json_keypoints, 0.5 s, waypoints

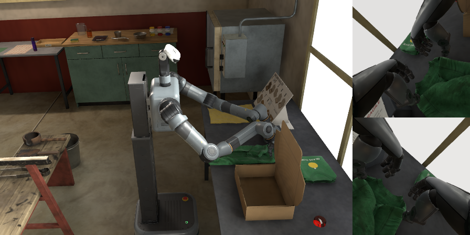R 689 -190 59, -5 1 -100, 100 6 -5, 43, tips 17 17 124, 26 76 125, 6 76 124, -15 77 121. L 694 -66 60, -4 3 -100, -89 44 5, 42, tips 17 -17 124, 26 -76 124, 6 -76 124, -15 -77 121. Base. Camera 115 -1769 1210, 0 88 -48, 100 -2 -4
{"right": {"points": [694.3, -191.7, 178.6, 657.4, -192.4, 60.2, 719.7, -188.5, 57.2], "thumb": [16.9, 17.2, 123.8], "index": [26.2, 76.2, 124.7], "middle": [5.6, 76.2, 124.5], "ring": [-15.2, 76.5, 121.2]}, "left": {"points": [699.5, -68.9, 180.0, 666.5, -51.9, 61.7, 722.3, -79.6, 58.6], "thumb": [16.9, -17.2, 123.5], "index": [26.2, -75.8, 124.4], "middle": [5.6, -76.1, 124.4], "ring": [-15.3, -76.8, 121.0]}, "base": [0.0, 0.0, 0.000]}

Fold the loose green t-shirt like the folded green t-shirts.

{"right": {"points": [697.6, -187.3, 138.5, 658.6, -188.6, 20.8, 721.0, -185.2, 16.7], "thumb": [17.1, 16.7, 123.7], "index": [26.4, 75.6, 124.6], "middle": [5.6, 75.5, 124.4], "ring": [-15.5, 76.6, 121.2]}, "left": {"points": [695.3, -68.0, 140.0, 661.3, -49.8, 22.2, 716.6, -78.5, 18.3], "thumb": [17.0, -17.8, 123.5], "index": [26.5, -75.8, 124.4], "middle": [5.6, -75.9, 124.3], "ring": [-15.5, -76.2, 121.0]}, "base": [0.2, 0.0, 0.000]}
